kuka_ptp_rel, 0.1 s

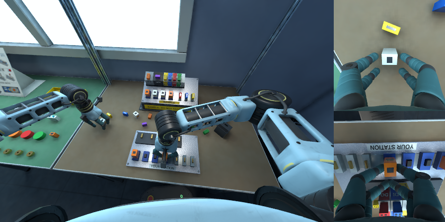R joints 78 24 -94 125 -104 87 -158, 293 -12 55, -1 3 -100, 18 98 3, 15, tips 18 -14 130, 19 17 131, -19 5 127, -19 -5 127. L joints 81 64 -95 96 -95 77 -76, 479 333 28, 0 0 -100, -33 -95 0, 42, tips 18 28 132, 19 -30 131, -19 -29 131, -19 29 131. Torso joints 657. Base. Camera 129 -4 551, 62 -5 -78, -7 -100 0

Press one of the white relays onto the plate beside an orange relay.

R: GRIP(15.3)
R: SET_thumb({thumb_x 0.0, thumb_y -5.2, thumb_z 1.6})
R: SET_index({index_x 0.0, index_y 7.2, index_z 2.1})
R: SET_middle({middle_x 0.0, middle_y 5.2, middle_z 2.1})
R: SET_ring({ring_x 0.0, ring_y -5.2, ring_z 2.1})
L: GRIP(19.3)
L: SET_thumb({thumb_x -0.2, thumb_y -2.8, thumb_z 0.1})
L: SET_index({index_x 0.0, index_y 2.6, index_z 0.1})
L: SET_middle({middle_x 0.0, middle_y 2.0, middle_z 0.1})
L: SET_ring({ring_x 0.0, ring_y -2.0, ring_z 0.1})
